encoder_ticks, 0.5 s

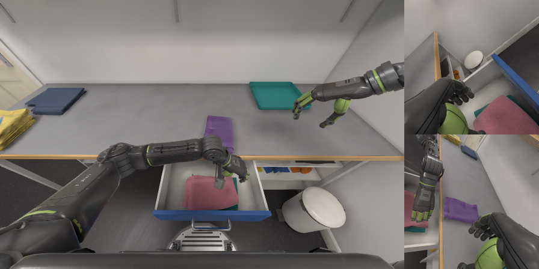R joints 80 80 -55 105 112 -81 -27, 411 -338 1071, 0 1 -100, 58 82 1, 57, tips 15 11 124, 21 83 125, 4 83 125, -12 83 122, -27 85 109. L joints 59 11 -82 103 61 -64 -3, 329 -125 814, 1 6 -100, 0 100 6, 63, tips 15 -8 125, 21 -85 125, 4 -85 125, -13 -86 122, -28 -88 109. Torso joints 388. Base. Head 0 49. Camera 100 -3 1354, 66 0 -75, 0 -100 0
2953,2959,1422,3246,3327,1129,1744,57,15,11,124,21,83,125,4,83,125,-12,83,122,-27,85,109,2716,2171,1120,3216,2746,1315,2015,63,15,-8,125,21,-85,125,4,-85,125,-13,-86,122,-28,-88,109,388,0,0,2048,2048,2602

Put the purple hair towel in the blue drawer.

2953,2959,1422,3245,3328,1129,1743,57,15,10,124,21,83,125,4,83,125,-12,83,122,-28,85,109,2746,2309,1194,3359,2838,1290,2003,63,14,-7,125,21,-86,126,4,-86,125,-13,-86,122,-28,-88,109,388,0,0,2048,2048,2602
